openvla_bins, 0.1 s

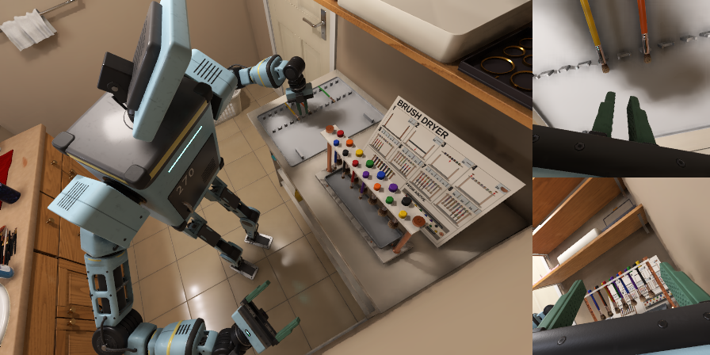R 34 311 621, 67 -70 -26, 66 71 -25, 99. L 170 -302 1148, 28 61 74, 96 -15 -24, 18. Base. Camera 906, -20 -53 -82

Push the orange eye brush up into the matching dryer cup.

128 128 128 128 128 128 231 126 109 139 127 114 116 41 128 128 128
